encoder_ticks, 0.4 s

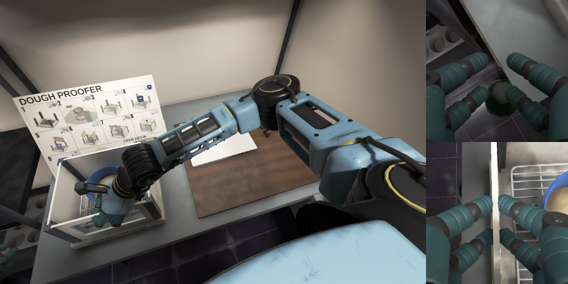R joints 75 24 -100 107 -118 40 -72, 407 108 146, 16 62 -77, 96 -28 -3, 0, tips 18 -9 130, 19 6 130, -19 7 131, -19 -7 130. L joints 5 79 -28 103 -91 45 -126, 461 364 90, 36 -33 -87, -71 -70 -3, 16, tips 19 16 131, 19 -16 131, -19 -16 131, -19 16 131. Torso joints 867. Base. Head -32 52. Camera 118 -37 660, 53 -33 -78, -52 -85 0
2903,2326,910,3269,703,2503,1227,0,18,-9,130,19,6,130,-19,7,131,-19,-7,130,2110,2944,1725,3217,1016,2555,615,16,19,16,131,19,-16,131,-19,-16,131,-19,16,131,867,0,0,2048,1689,2636

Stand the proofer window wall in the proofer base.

2903,2325,909,3266,704,2502,1226,9,18,-15,130,19,13,131,-19,14,131,-19,-14,131,2110,2943,1725,3217,1016,2555,615,16,19,16,131,19,-16,131,-19,-16,131,-19,17,131,867,0,0,2048,1690,2635
